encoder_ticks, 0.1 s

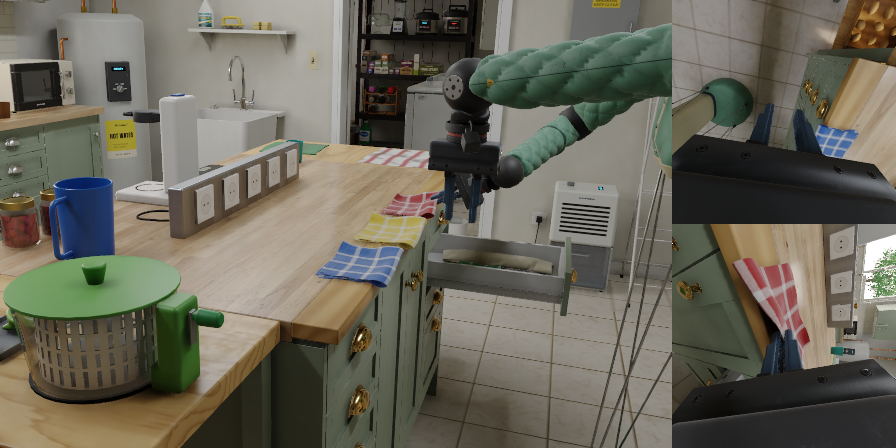R joints 43 49 -82 122 -15 -71 -1, 690 -149 947, 89 3 -46, 46 2 89, 4. L joints 74 95 -86 125 85 -80 -60, 509 575 1110, 0 0 -100, 100 0 0, 28. Torso joints 856. Base. Camera 348 1647 1400, 32 -90 -28, -94 -34 2
2543,2601,1109,3441,1882,1237,2031,4,2894,3133,1075,3467,3011,1139,1366,28,856,0,0,2048

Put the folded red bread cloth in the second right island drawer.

2575,2606,1124,3461,2017,1218,1982,0,2894,3133,1075,3467,3011,1139,1366,28,856,0,0,2048
